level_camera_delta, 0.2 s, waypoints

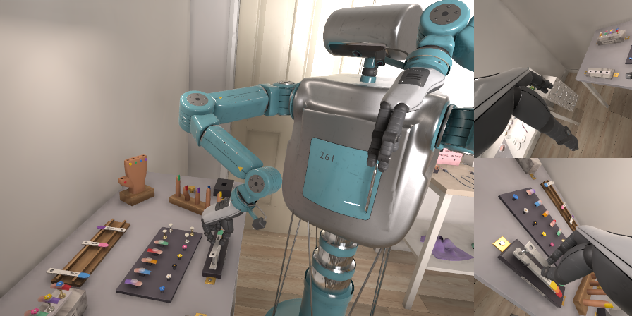R -19 471 645, 3 98 20, -99 0 13, 1, tips 16 34 124, 16 56 126, 6 45 63. L 256 139 455, 0 100 0, 63 0 78, 96, tips 15 12 123, 21 -106 124, 4 -106 125. Base. Camera 532, 3 35 94, 100 -7 0

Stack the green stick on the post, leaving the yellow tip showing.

R500509500500495500499t501509497i501490497m500500500 L501499500500500500500 B500500500
